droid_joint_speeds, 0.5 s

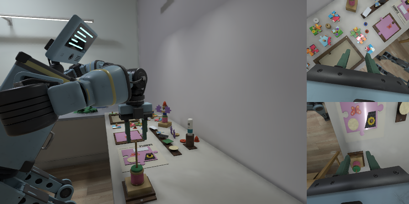R joints 106 99 -63 120 96 -100 -57, 346 -502 135, -1 -3 -100, 98 -18 0, 48. L joints 153 46 -106 106 -65 64 -8, 526 146 225, 20 -40 -89, -90 -43 -1, 46. Torso joints 340. Base. Camera 105 -1025 359, 51 85 -17, 85 -52 -2

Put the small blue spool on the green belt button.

[-0.03, -0.10, 0.00, -0.02, 0.27, 0.37, 0.56, 0.49, 0.00, 0.00, 0.00, 0.00, 0.00, 0.00, 0.00, 0.58, 0.000, 0.000, 0.000, 0.000]
